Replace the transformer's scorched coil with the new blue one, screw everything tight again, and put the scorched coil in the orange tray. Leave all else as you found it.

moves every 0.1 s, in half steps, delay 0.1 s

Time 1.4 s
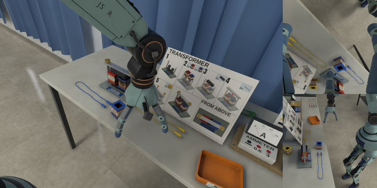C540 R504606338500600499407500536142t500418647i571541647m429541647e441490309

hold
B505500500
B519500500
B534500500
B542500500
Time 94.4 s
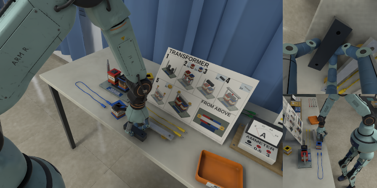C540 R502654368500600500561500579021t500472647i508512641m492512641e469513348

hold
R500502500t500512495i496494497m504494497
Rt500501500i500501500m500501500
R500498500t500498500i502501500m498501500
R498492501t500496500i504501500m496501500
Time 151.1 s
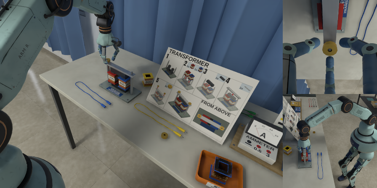C540 R461618459500600500417500444043t500470647i525514646m475515647e438528379

R500500500502428499500
R500500500502460499500
R500500500500488500500
hold
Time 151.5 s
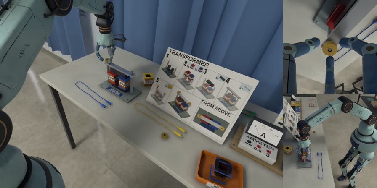C540 R461618459500600500449500414043t500470647i525514646m475515647e438527379

hold
R500500500500504500500t500512500i491495501m510494500
R500500500500508500500t500503499i497498499m505497498
R500500500500516500500t500508497i490494496m512493495
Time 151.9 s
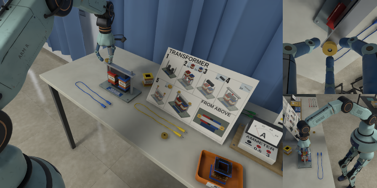C540 R461618459500600500449500414039t500473647i524514647m476514647e438527379

R500500500500526500500t500505500i495497500m504497500
R500500500500550500500t500502501i498499501m498501501
R500500500500576500500t500499500i498500500m502498499
R500502500500596500500t500506496i490495494m511493493
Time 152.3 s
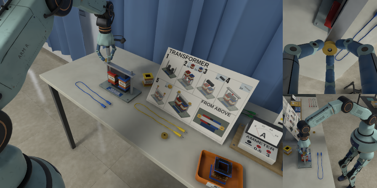C540 R461618459500600500431500428027t500478647i519510647m482511647e438527379

R500500500500606500500t500512493i483491490m518489489
R500498500500612500500t500512494m517489490
R500498500499612503500m516489491
R500498500499614503500
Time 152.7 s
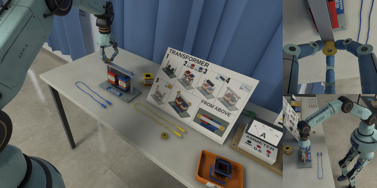C540 R460619459501600500400501497023t500480645i517509645m484511645e438527379

R500498500500612500500i484493491
R500498500500612500500
R500498500500614500500
R502498499501614502500
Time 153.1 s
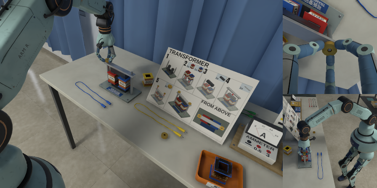C540 R460619459500600500440500580023t500480645i517509645m484511645e438527379

R502498499501612502500
R500498500498614501500
R500498500498614501500
R499498498501612502500
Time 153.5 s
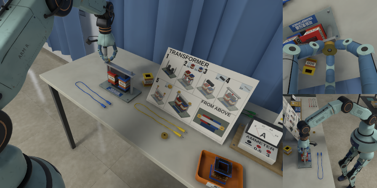C540 R461619459500600500510500599023t500480645i517509645m484511645e438528379

R499498498501612502500
R500498500500614500500
R500498500500612500500
R499498498500612500500
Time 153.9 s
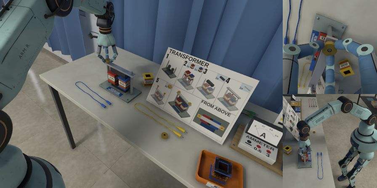C540 R461619459500600500582500558023t500480645i517509645m484511645e438528379

R499498498501612502500i483494491m515488491
R498498501501614502500
R498498501500614500500
R498498501500614500500
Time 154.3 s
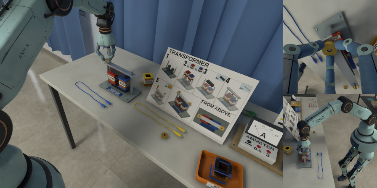C540 R461619459500600500597500477023t500480645i517509645m483510645e438527379

R500498500500614500500
R500498500500612500500
R498498501501608502500
R498498501501594502500
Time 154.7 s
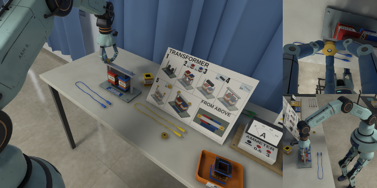C540 R461619459500600500547500412023t500480645i517510645m483510645e438528379

R500498500500572500500
R498498501500540500500
R498498501500514500500
hold
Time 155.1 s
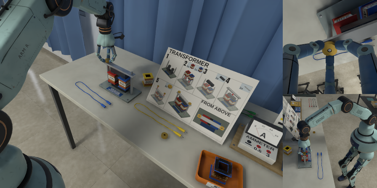C540 R461619459500600500495500400023t500480644i517510645m483510645e438527379

Ri484493492m516490491
R500498500500498500500t500508497i488494495m513492494
R500498500500492500500t500503499i496498498m504497498
R500498500500482500500t500499500i501500500m499500500
R498498501500454500500t500497500i503502500m497501500
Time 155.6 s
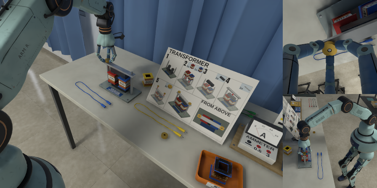C540 R461619459500600500496500400024t500479645i517510645m483510645e438527379

R498498501500424500500t500496500i503502500m497502500
R500500500500402500500
R502500499502392499500t500499500
R502500499502388499500t500498500i503501500m497502500
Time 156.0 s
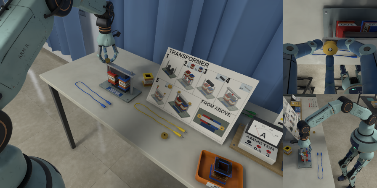C540 R460618459500600500546500411032t500475645i520512645m479512645e438528379

R500500500499384498500t500497501i504502501m496502501
R500502500499386498500t500497501
R501500502500388500500t500497501i503502501
R500500500500386500500
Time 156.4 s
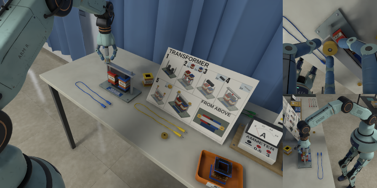C540 R460619459500600500597500476039t500473646i524514646m476514646e438527379

R500500500500386500500m499501500
R500500500500386500500
R500500500502386499500
R500500500502386499500
